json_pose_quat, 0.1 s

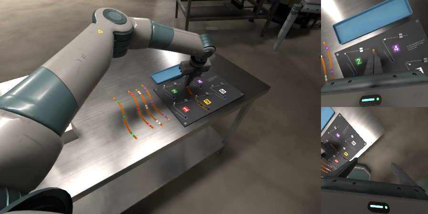R 778 -265 1142, 0 0 -100, 0 -100 0, 128. L 789 101 884, 27 20 -94, 58 -81 -1, 1. Camera 132 24 1428, 63 21 -75, 32 -95 0
{"right": {"position": [0.778, -0.265, 1.142], "rotation": [0.000, -1.000, 0.001, 0.001], "gripper": 0.128}, "left": {"position": [0.789, 0.101, 0.884], "rotation": [0.053, -0.939, -0.300, -0.158], "gripper": 0.001}}

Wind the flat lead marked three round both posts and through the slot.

{"right": {"position": [0.777, -0.265, 1.142], "rotation": [0.000, -1.000, 0.001, 0.000]}, "left": {"position": [0.798, 0.088, 0.888], "rotation": [0.040, -0.962, -0.191, -0.188], "gripper": 0.003}}
